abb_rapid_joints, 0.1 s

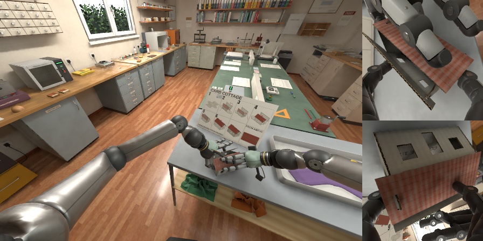R joints 73 76 -96 114 -25 10 1, 523 -220 937, 37 67 -64, -63 69 36, 90, tips 0 -56 144, 23 102 129, 0 52 147, -23 102 129. L joints 56 13 -60 93 -68 -23 104, 514 -154 940, 11 -63 -77, -71 49 -50, 90, tips 0 55 144, 23 -101 131, 0 -52 147, -23 -101 130. Torso joints 761. Base. Camera 139 6 1498, 76 8 -64, 10 -100 0
T_ROB_R: MoveAbsJ [72.8,76.3,-96.2,114.4,-25.5,9.9,1.2], vmax, fine, tool0;
T_ROB_R: g_MoveTo 90.4;
T_ROB_R: Set_thumb [0.0,-55.8,144.3];
T_ROB_R: Set_index [23.0,102.2,129.2];
T_ROB_R: Set_middle [0.0,52.3,146.7];
T_ROB_R: Set_ring [-23.0,102.1,129.4];
T_ROB_L: MoveAbsJ [55.7,13.1,-60.5,92.7,-68.5,-22.7,104.3], vmax, fine, tool0;
T_ROB_L: g_MoveTo 89.6;
T_ROB_L: Set_thumb [0.0,55.2,144.1];
T_ROB_L: Set_index [23.0,-101.1,130.6];
T_ROB_L: Set_middle [0.0,-52.1,146.8];
T_ROB_L: Set_ring [-23.0,-101.3,130.4];
Set_torso [761.3];
Set_base [0.0,0.0,0.0];

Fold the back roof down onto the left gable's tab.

T_ROB_R: MoveAbsJ [72.6,75.8,-96.2,114.4,-25.3,9.2,1.4], vmax, fine, tool0;
T_ROB_R: g_MoveTo 75.7;
T_ROB_R: Set_thumb [0.0,-49.4,145.3];
T_ROB_R: Set_index [23.0,102.0,129.1];
T_ROB_R: Set_middle [0.0,51.3,146.7];
T_ROB_R: Set_ring [-23.0,101.8,129.8];
T_ROB_L: MoveAbsJ [57.3,11.2,-61.6,90.5,-70.2,-22.0,103.3], vmax, fine, tool0;
T_ROB_L: g_MoveTo 73.9;
T_ROB_L: Set_thumb [0.0,50.7,145.2];
T_ROB_L: Set_index [23.0,-103.3,129.2];
T_ROB_L: Set_middle [0.0,-50.7,146.9];
T_ROB_L: Set_ring [-23.0,-103.3,129.2];
